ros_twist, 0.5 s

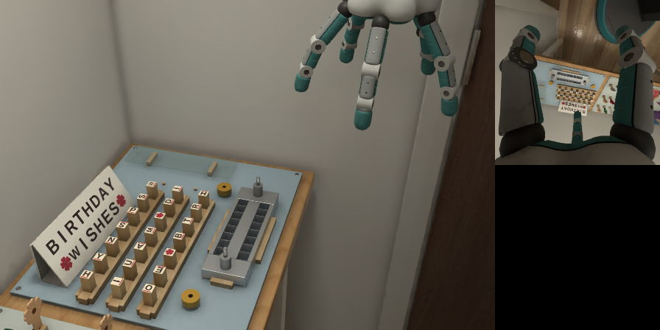R 499 -136 294, 0 0 -100, 0 100 0, 158, tips 0 -90 147, 85 -28 147, 53 73 147, -53 73 147, -85 -28 147. Base. Camera 72 336 597, 69 -46 -57, -55 -83 0

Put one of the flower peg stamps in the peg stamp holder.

twist: {linear: {x: 0.001, y: -0.001, z: -0.001}, angular: {x: 0.00, y: 0.00, z: 0.00}}
gripper: {position: 0.158}
thumb: {thumb_x: 0.000, thumb_y: 0.000, thumb_z: 0.000}
index: {index_x: 0.000, index_y: 0.000, index_z: 0.000}
middle: {middle_x: 0.000, middle_y: 0.000, middle_z: 0.000}
ring: {ring_x: 0.000, ring_y: 0.000, ring_z: 0.000}
little: {little_x: 0.000, little_y: 0.000, little_z: 0.000}
cmd_vel: {linear: {x: 0.084, y: -0.128}, angular: {z: 0.437}}
